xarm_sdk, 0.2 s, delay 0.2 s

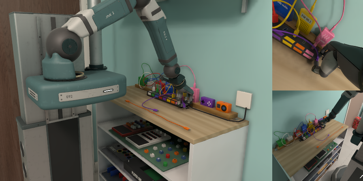R 46 604 10, -9 1 -100, 13 99 0, 5, tips 17 32 107, 18 59 108, 7 44 66. Base. Camera 817 -266 376, -78 58 -24, 59 81 1
arm.set_servo_cartesian([45.8, 603.7, 9.6, -180.0, -5.5, 172.3])
arm.set_gripper_position(42)
arm.move_thumb(17.2, 32.2, 106.9)
arm.move_index(18.2, 59.4, 107.6)
arm.move_middle(6.6, 44.5, 65.8)
base.move(0.0, 0.0, 0.0)

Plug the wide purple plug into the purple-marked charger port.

arm.set_servo_cartesian([45.7, 603.9, 9.5, -180.0, -5.4, 172.3])
arm.set_gripper_position(11)
arm.move_thumb(18.0, 34.6, 106.0)
arm.move_index(18.3, 56.2, 106.2)
arm.move_middle(6.6, 44.5, 66.0)
base.move(-0.1, 0.0, 0.0)
